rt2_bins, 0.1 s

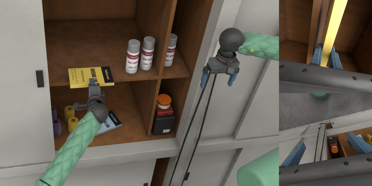R 542 5 695, 0 0 -100, 0 100 0, 110. L 811 465 508, 100 -1 -6, 6 0 100, 18. Camera -376 634 1548, 70 -24 -67, -23 -97 11

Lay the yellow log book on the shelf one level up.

0 129 128 128 128 128 128 0 129 129 127 128 128 128 255
